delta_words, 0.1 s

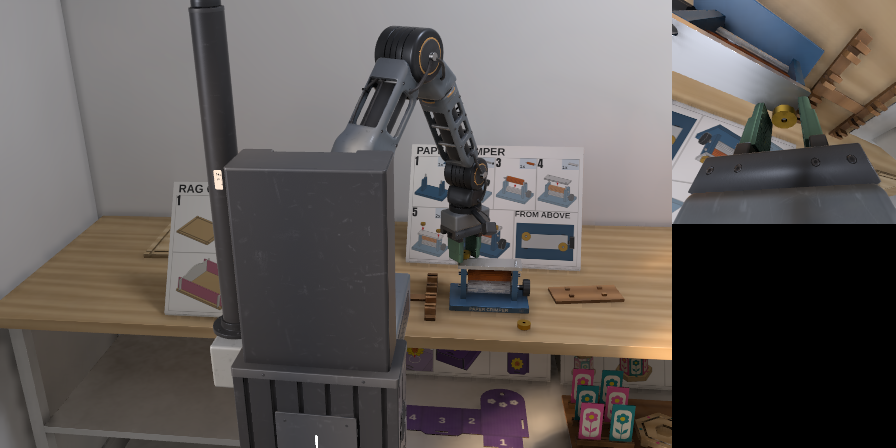R 255 687 1505, 0 100 0, -86 0 -51, 35. Base. Camera 799, -2 37 93, 100 4 0

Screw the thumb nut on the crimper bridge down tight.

R right 0 ccw 29 B500500500
